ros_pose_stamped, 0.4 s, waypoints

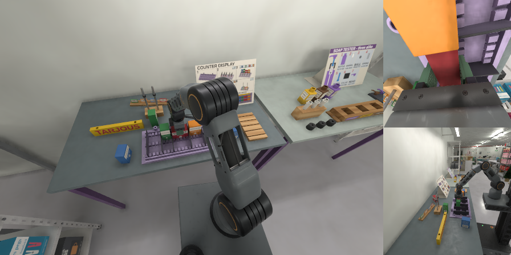R 497 168 73, 0 0 -100, -100 -9 0, 45. Base. Camera 14 157 709, 61 -8 -79, -13 -99 0
pose: {position: {x: 0.4965, y: 0.1678, z: 0.0734}, orientation: {x: 0.738, y: -0.675, z: 0.000, w: 0.003}}
gripper: {position: 0.0446}
base: {forward: 0.0000, left: 0.0000, turn_left: 0.000}

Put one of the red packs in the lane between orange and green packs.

pose: {position: {x: 0.4964, y: 0.1678, z: 0.0732}, orientation: {x: 0.738, y: -0.675, z: 0.000, w: 0.003}}
gripper: {position: 0.0595}
